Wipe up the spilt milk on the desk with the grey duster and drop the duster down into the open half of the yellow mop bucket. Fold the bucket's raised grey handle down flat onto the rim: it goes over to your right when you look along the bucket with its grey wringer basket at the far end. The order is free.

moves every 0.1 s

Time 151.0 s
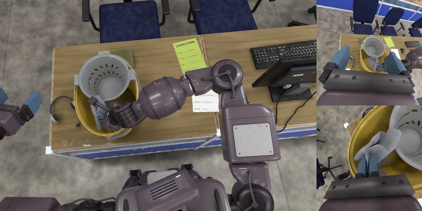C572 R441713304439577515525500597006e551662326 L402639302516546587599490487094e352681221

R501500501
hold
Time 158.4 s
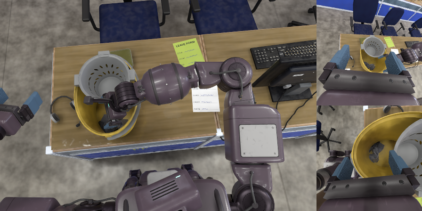C572 R446703305445582484473500596094e556658326 L402639302516546587599490487094e352681221

R524461506
R531463508
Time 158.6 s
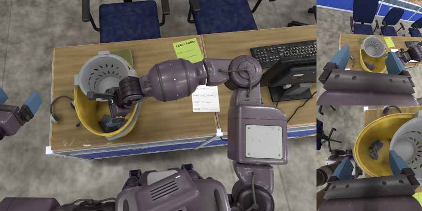C572 R451695306445582484473500596094e561655326 L402639302516546587599490487094e352681221

R535467510
R536473510e537486495
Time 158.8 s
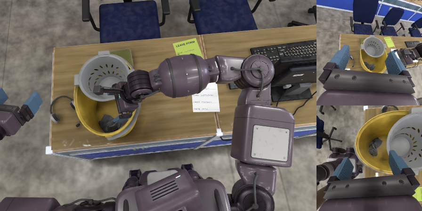C572 R459689309445582484473500596094e569652325 L402639302516546587599490487094e352681221

R532480508e533489495
R524486506e524493496
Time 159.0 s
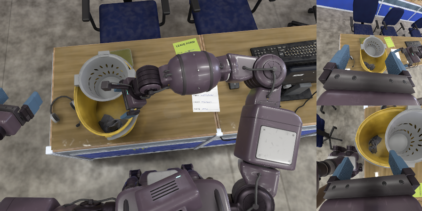C572 R465685310445582484473500596094e576649324 L402639302516546587599490487094e352681221

R515492504e514499498
R506496503
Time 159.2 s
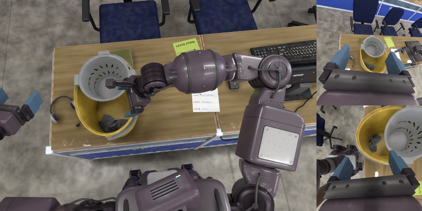C572 R468683311445582484473500596094e579649324 L402639302516546587599490487094e352681221

hold
hold
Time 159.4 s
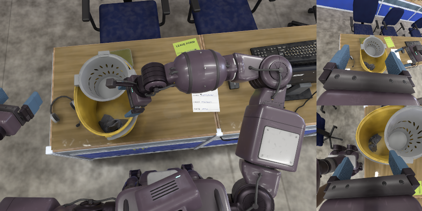C572 R468683311445582484473500596094e580649323 L402639302516546587599490487094e352681221

hold
hold
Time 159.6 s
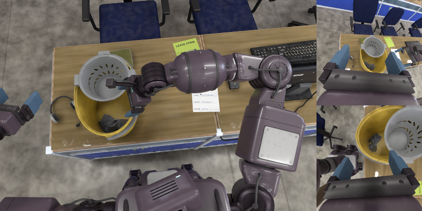C572 R468683311446582484473500596094e580649323 L402639302516546587599490487094e352681221

R500500500
hold
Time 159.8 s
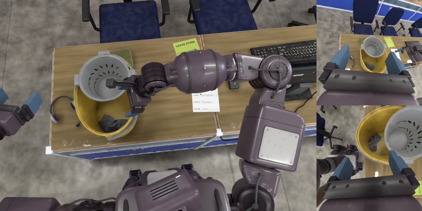C572 R468683311446582484473500596094e580649323 L402639302516546587599490487094e352681221

hold
hold
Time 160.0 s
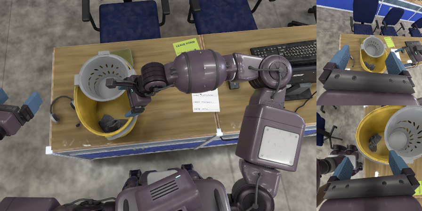C572 R468683311446582484473500596094e580649323 L402639302516546587599490487094e352681221

hold
hold
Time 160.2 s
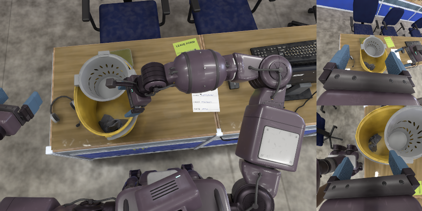C572 R468683311446582484473500596094e580649323 L402639302516546587599490487094e352681221

hold
hold
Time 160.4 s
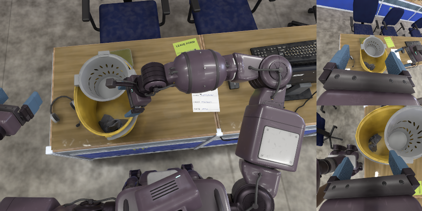C572 R468683311446582484473500596094e580649323 L402639302516546587599490487094e352681221

hold
hold
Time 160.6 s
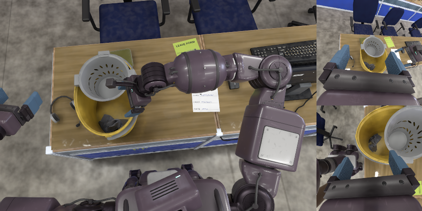C572 R468683311446582484473500596094e580649323 L402639302516546587599490487094e352681221

hold
hold
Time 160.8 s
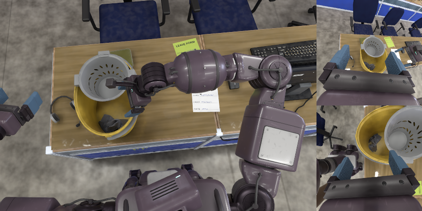C572 R468683311446582484473500596094e580649323 L402639302516546587599490487094e352681221

done
